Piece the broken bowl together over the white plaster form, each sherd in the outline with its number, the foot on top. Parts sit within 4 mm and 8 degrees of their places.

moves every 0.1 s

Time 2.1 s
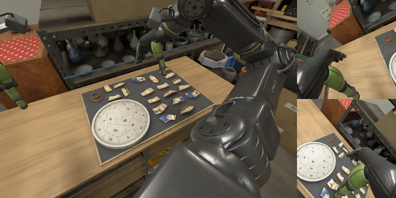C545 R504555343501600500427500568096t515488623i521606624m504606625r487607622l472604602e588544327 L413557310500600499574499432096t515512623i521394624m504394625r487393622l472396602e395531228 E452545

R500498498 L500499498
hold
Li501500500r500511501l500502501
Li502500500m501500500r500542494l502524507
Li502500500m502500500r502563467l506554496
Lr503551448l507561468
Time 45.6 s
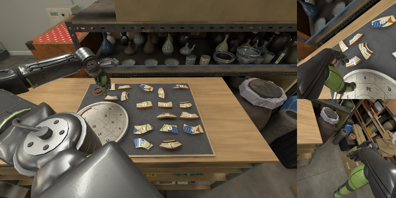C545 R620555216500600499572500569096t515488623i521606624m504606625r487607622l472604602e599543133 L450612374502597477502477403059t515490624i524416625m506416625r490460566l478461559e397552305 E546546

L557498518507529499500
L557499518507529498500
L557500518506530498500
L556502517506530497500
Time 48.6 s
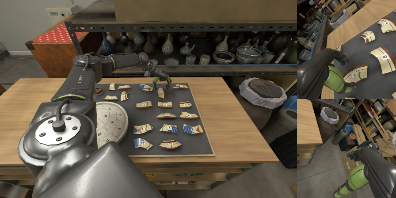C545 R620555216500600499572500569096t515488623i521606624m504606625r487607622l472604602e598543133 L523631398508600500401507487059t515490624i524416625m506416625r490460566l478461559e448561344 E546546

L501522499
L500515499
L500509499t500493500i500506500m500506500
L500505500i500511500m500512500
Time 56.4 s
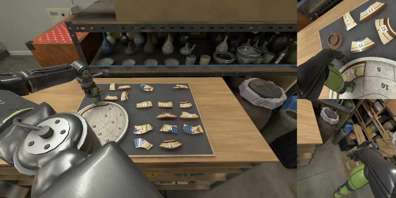C545 R620555216500600499572500569096t515488623i521606624m504606625r487607622l472604602e598543132 L430630369510591459528458414059t515489624i524415625m507417625r490460566l478460558e396552303 E546546

L499490506i500502500
L499487508i500501500
L499485509l501501501
L498485509
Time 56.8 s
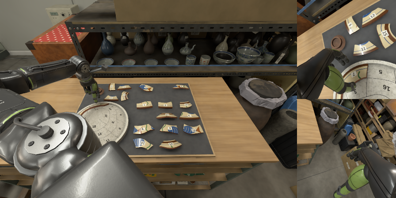C545 R620555216500600499572500569096t515488623i521606624m504606625r487607622l472604602e598543133 L429626372510591459528458414058t515489624i524417625m507417625r490460566l478461559e397552304 E546546

L499491505
L500496502
hold
L501499500
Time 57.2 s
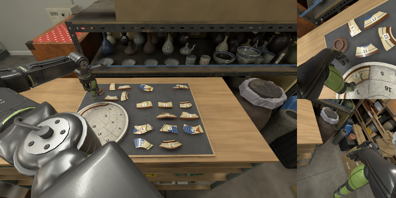C545 R620555216500600499572500569096t515488623i521606624m504606625r487607622l472604602e598543133 L428623374510591459528458414058t515489624i524417625m507417625r490460566l479461560e397552305 E546546

Lt500499500i500501500
L501495500501496501500t500494500i500503500m500503500r500500499l500500499
L501490502503491501500t500499500i500501500m500501500r499500500l500499500
L502484509506482502500i500501500r499500500e500503500
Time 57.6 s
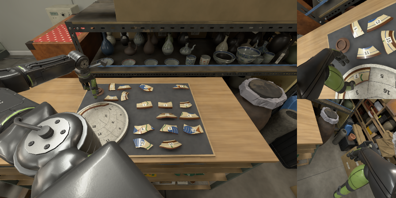C545 R620555216500600499572500569096t515488623i521606624m504606625r487607622l472604602e598543133 L429621375513592463536461415053t515487624i524418625m507419625r490460566l479461559e397552305 E546546

L505480518508474503500r500500501
L508483529509470505500r501500500
L511489536508470506500l500501500
L513495539507470506500
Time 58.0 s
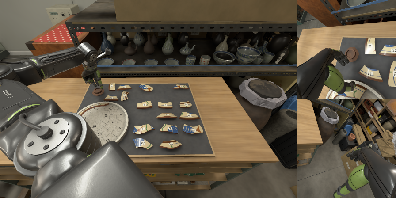C545 R620555216500600499572500569096t515488623i521606624m504606625r487607622l472604602e599543133 L432615389518597482572474435055t515488624i524419625m507418625r490460566l479461560e401552313 E546546

L513501540507470507500
L513506540506469509500
L513508538505469509500
L512510534504470509500
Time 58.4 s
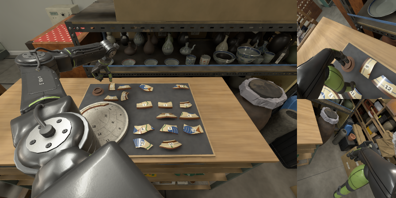C545 R620555216500600499572500569096t515488623i521606624m504606625r487607622l472604602e598543133 L437618406511599497595489472055t515488624i524419625m507418625r491460566l478461560e419551331 E546546

L510512528503471509500
L507511518502478508500e549505526
L504507510501486505500
L501501504501494502500
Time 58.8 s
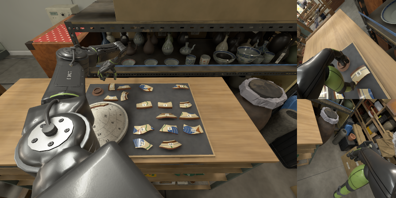C545 R620555216500600499572500569096t515488623i521606624m504606625r487607622l472604602e598543132 L439622413502600501600498500055t515488624i524419625m507418625r491460566l478461560e438553342 E546546

hold
hold
hold
hold
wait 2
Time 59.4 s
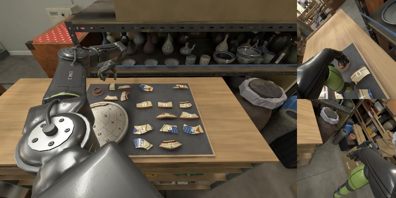C545 R620555216500600499572500569096t515488623i521606624m504606625r487607622l472604602e598543132 L439622413501600501600499500055t515488624i524419625m507418625r491460566l478461560e440554342 E546546

L499499499
hold
hold
L499498499
hold
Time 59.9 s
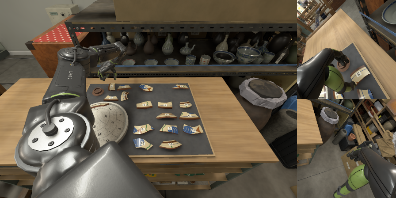C545 R620555216500600499572500569096t515488623i521606624m504606625r487607622l472604602e598543132 L439622413502600501600498500055t515488624i524419625m507418625r491460566l478461560e439554342 E546546

L500502499
L500510499
L500518500
L500525500
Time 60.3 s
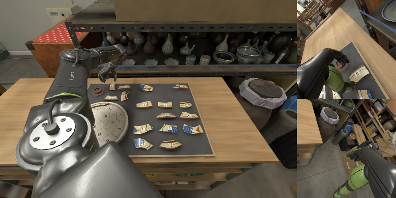C545 R620555216500600499572500569096t515488623i521606624m504606625r487607622l472604602e598543132 L439626414502600501600498500055t515488624i524419625m507418625r491460566l478461560e441555343 E546546

L500527500
L500524500
L500518499
L500512499
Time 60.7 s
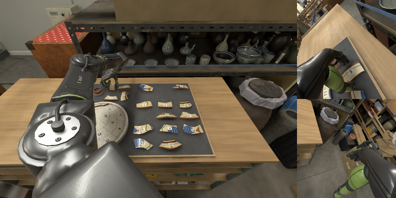C545 R620555216500600499572500569096t515488623i521606624m504606625r487607622l472604602e598543132 L439637414502600501600498500055t515488624i524419625m507418625r491460566l478461560e445561343 E546546

L500507499t500488500i500511500m500512500
L500502499t500496500i500502500m500502500
L500500499t500497500i500503500m500504500
Lt500502500i500501500m500506500
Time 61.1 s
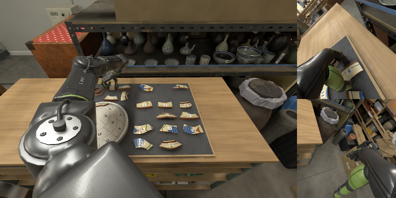C545 R620555216500600499572500569096t515488623i521606624m504606625r487607622l472604602e598543132 L439639414501600501600499500045t515483624i524423625m507423625r491460566l478461560e446562344 E546546

Li499500500m500505500
Li500499500m499505500
Lt500499500i500501500m499501500
Lt501494500i500504500m499503499r500500499l500499499
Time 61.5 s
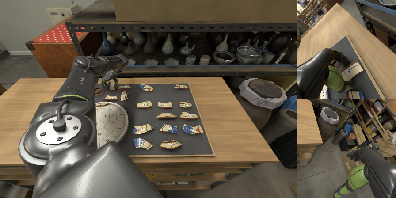C545 R620555216500600499572500569096t515488623i521606624m504606625r487607622l472604602e598543132 L438639414501600501600499500044t515483624i524424625m506425626r491460566l478461560e446562344 E546546

Lt501490499i500506500m500505499r500500497l501500497
Lt501488498i499506499m500506498l501499497
L501497499r500500497
L500493499t500490498i499508498m500507498r500500497l501500497
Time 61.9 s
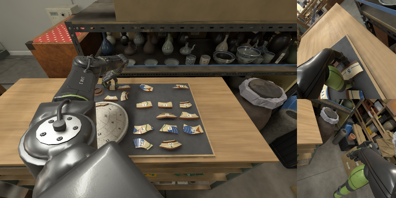C545 R620555216500600499572500569096t515488623i521606624m504606625r487607622l472604602e598543132 L439639414501600501600499500038t515480624i523426625m506427625r491460563l479460557e446562344 E546546

L499487499i500507499m500506499l500500498
L499481499r499500497l500500498
L500479498501503499500t501489498r499500497l500500498
L501481497501508499500
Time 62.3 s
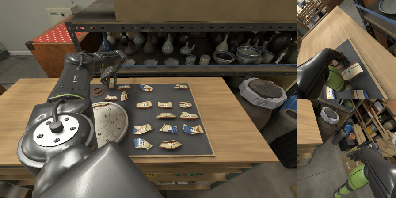C545 R620555216500600499572500569096t515488623i521606624m504606625r487607622l472604602e598543132 L439632413502600502600498497038t515480624i524427625m506428625r490460559l479460554e442558343 E546546

L501481492500516497500r500499498l500499498
L504479485499525495500
L505479479499531494500
L507482476499533494500r500499499l500499499
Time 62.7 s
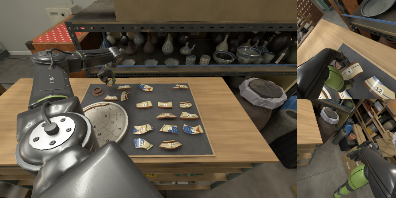C545 R620555216500600499572500569096t515488623i521606624m504606625r487607622l472604602e598543132 L441624407509600498591491460038t515480624i524427625m506428625r490459558l478459552e425553335 E546546

L508486475498532495500
L509489474497532495500
L510492474496532495500r500499499
L510494473495532496500e476500474
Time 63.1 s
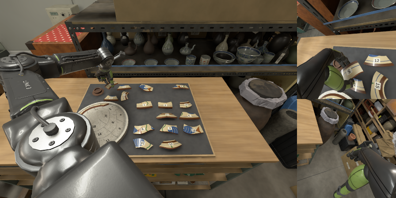C545 R620555216500600499572500569096t515488623i521606624m504606625r487607622l472604602e598543132 L445620395513598487562482423038t515480624i524427625m506428625r490458557l478459551e410550323 E546546

Re502502501 L510495473495532497500e480503477
L510497473495533497500
L510499473494533497500
L509502472494532498500
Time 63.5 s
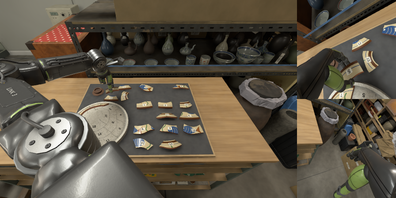C545 R620555216500600499572500569096t515488623i521606624m504606625r487607622l472604602e599543133 L449620383508596474518473405038t515480624i524427625m506428625r490458556l478459551e403551314 E546546

L509504473494532499500
L509507474494532500500
L507511478494532501500e498502497
L506514482494532502500e501503501
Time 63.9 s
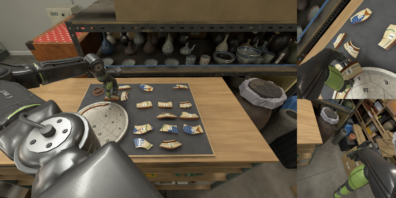C545 R620555216500600499572500569096t515488623i521606624m504606625r487607622l472604602e599543133 L451623373493594466474465410038t515480624i524427625m506428625r490458556l478459551e400551311 E546546

L504512488495526501500
L502508494497518501500
L500504497498509501500
Lt502489498r499499499
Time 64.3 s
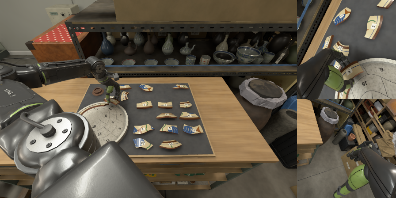C545 R620555216500600499572500569096t515488623i521606624m504606625r487607622l472604602e599544133 L452627370483592465455461420038t515480624i524427625m506428625r490458556l478459551e401551312 E546546

L500500499
L500500500500500500500
hold
hold
L500502498
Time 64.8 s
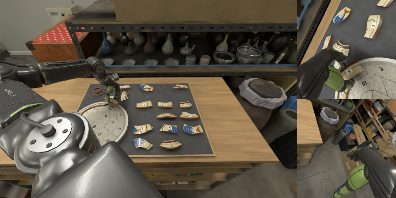C545 R620555216500600499572500569096t515488623i521606624m504606625r487607622l472604602e599544133 L452627370483592465455461420038t516480624i524427625m506428625r489457556l478459551e401551312 E546546

L499506495499499501500
L498508494
L498508495499499501500
L498506497499499501500
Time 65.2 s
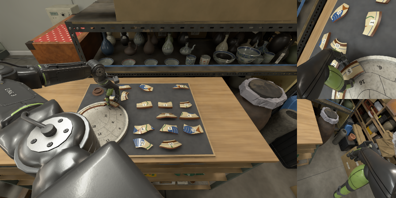C545 R620555216500600499572500569096t515488623i521606624m504606625r487607622l472604602e599544133 L451630368483591463456459420038t516480624i524427625m506428625r489457556l478459551e401551312 E546546

L499503498499500501500
L500501499
hold
hold
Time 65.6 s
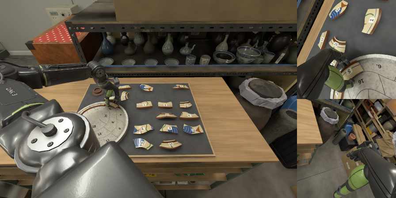C545 R620555216500600499572500569096t515488623i521606624m504606625r487607622l472604602e599544133 L450632367482591462457458420038t516480624i524427625m506428625r489457556l478459551e401551313 E546546

Lt501490499
Lt500496500i500502500m500502500
Lt500501500i500499500m500499500
Lt500502500i500497500m500497500
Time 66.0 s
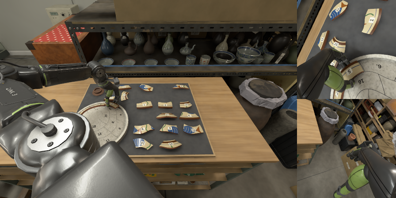C545 R620555216500600499572500569096t515488623i521606624m504606625r487607622l472604602e599544133 L450631367482591462457458420041t515482624i524426625m507427625r489457556l478459551e401551313 E546546

L501499500t500504500i500495500m500495500
Lt500506500i500493500m500493500r500502502l500501502
Lt500504500i500493500r500502506l500501503
Li500493500r500500505l501503504
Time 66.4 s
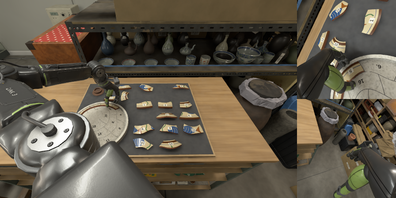C545 R620555216500600499572500569096t515488623i521606624m504606625r487607622l472604602e599544133 L450631368482591462456458420051t515487624i524422625m506421625r490459560l478460554e401551313 E546546

Li500494500r500500503l501501505
L500500501i500494500m500498500r500500502
L500499501r500500502l500499503
L501497502i500498500r500500502l500500502
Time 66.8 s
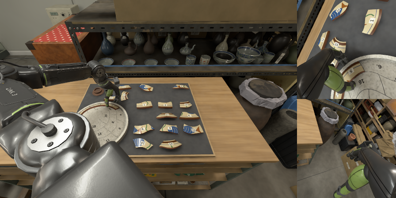C545 R620555216500600499572500569096t515488623i521606624m504606625r487607622l472604602e599544133 L450631368482591462457458420055t515487624i524416625m507419625r490459563l478460558e401551313 E546546

L502495502i500502500r500500502
L503491504i500503500r500500502
L504487507i500503500m500501500l501500501
L505485509r500500501
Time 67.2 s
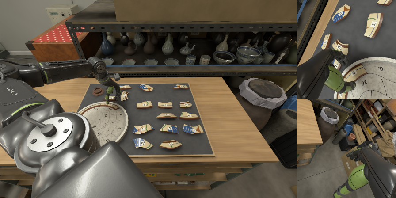C545 R620555216500600499572500569096t515488623i521606624m504606625r487607622l472604602e599544133 L452627370482591462457458420053t515487624i524419625m507419625r490459565l478461559e402551314 E546546

L505485509r500501501
L503489506
hold
hold
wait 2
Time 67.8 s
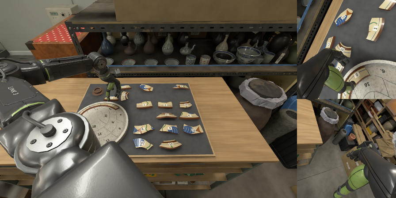C545 R620555216500600499572500569096t515488623i521606624m504606625r487607622l472604602e599544133 L453624372482591462457458420053t515487624i524419625m507420625r490460566l479461560e403551315 E546546

L501499500
L501500500
hold
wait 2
L501497500
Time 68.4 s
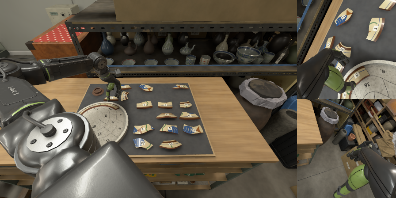C545 R620555216500600499572500569096t515488623i521606624m504606625r487607622l472604602e599544133 L453624372482591462457458420053t515487624i524419625m507420625r490460566l479461560e403551315 E546546

L501495500
L500495500
L500496499
hold
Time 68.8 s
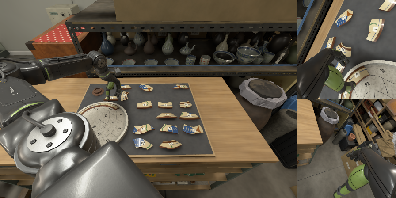C545 R620555216500600499572500569096t515488623i521606624m504606625r487607622l472604602e599544133 L453622372482591462456458420053t515487624i524419625m507420625r490460566l479461560e403551315 E546546

hold
L500499500
hold
B501499500
B505495500
B514486500
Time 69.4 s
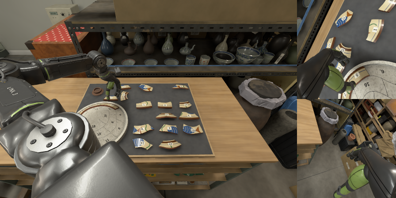C545 R620554216501600499572500569096t515488623i521606624m504606625r487607622l472604602e599544133 L453622372483591462456459420053t515487624i524419625m507420625r490460566l479461560e403551315 E546546

B524475501
B533466501
L507498500500500501500 B539460501
B542456501
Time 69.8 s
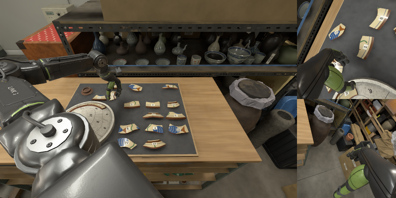C545 R621555216500600499572501569096t515488623i521606624m504606625r487607622l472604602e596544133 L454622372482591462457458420053t515487624i524419625m507420625r490460566l479461560e400551315 E546546

B542456501
L497500499 B540459501
B534465501
B528471501
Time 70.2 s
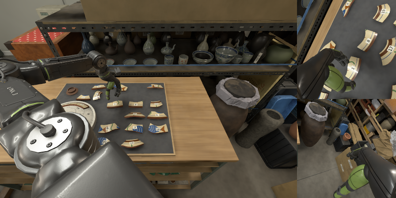C545 R619555216500600499572501569096t515488623i521606624m504606625r487607622l472604602e595544133 L452622372482591462457458420053t515487624i524419625m507420625r490460566l479461560e399551315 E546546

B519481500
B508491500
hold
L495500500
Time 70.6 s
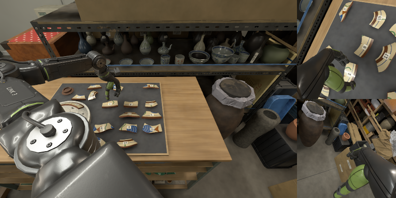C545 R619555216500600499572500569096t515488623i521606624m504606625r487607622l472604602e598543133 L452622372482591462457458420053t515487624i524419625m507420625r490460566l479461560e402551314 E546546

hold
hold
hold
hold
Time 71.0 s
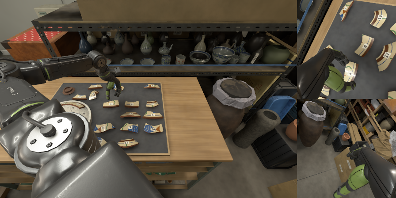C545 R620555216500600499572500569096t515488623i521606624m504606625r487607622l472604602e599544133 L453622372482591462457458420053t515487624i524419625m507420625r490460566l479461560e403551315 E546546

hold
hold
hold
L495499504501498499500m500499500
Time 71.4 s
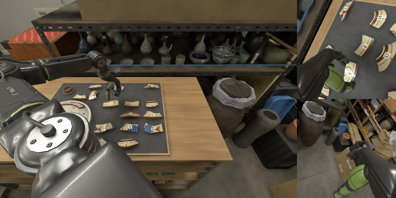C545 R620555216500600499572500569096t515488623i521606624m504606625r487607622l472604602e599544133 L453622372482591462457458420053t515487624i524419625m507420625r490460566l479461560e403551315 E546546

L490498510502496499500
L480496518505492498500
L472493526507488497500
L463490533508487497500
